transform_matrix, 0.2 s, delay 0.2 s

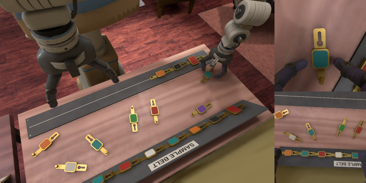R 399 -93 323, 0 0 -100, 0 100 0, 126, tips 0 -74 146, 0 74 147. L 355 450 29, -1 0 -100, -91 -41 1, 44, tips 0 30 146, 0 -30 147. Base. Camera 624 -75 644, -45 23 -86, 44 90 1
right matrix: -1.000 0.000 -0.002 0.399 0.000 1.000 -0.002 -0.093 0.002 -0.002 -1.000 0.323; gripper: 0.126; thumb: 0.000 -0.074 0.146; index: 0.000 0.074 0.147
left matrix: 0.408 -0.913 -0.011 0.355 -0.913 -0.408 0.005 0.450 -0.009 0.008 -1.000 0.029; gripper: 0.044; thumb: 0.000 0.030 0.146; index: 0.000 -0.030 0.147
base: 0.000 0.000 0.000

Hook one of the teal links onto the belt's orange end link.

right matrix: -1.000 0.000 0.000 0.399 0.000 1.000 -0.002 -0.093 0.000 -0.002 -1.000 0.323
left matrix: 0.408 -0.913 -0.004 0.355 -0.913 -0.408 0.000 0.449 -0.002 0.003 -1.000 0.015; gripper: 0.025; thumb: 0.000 0.023 0.146; index: 0.000 -0.021 0.147
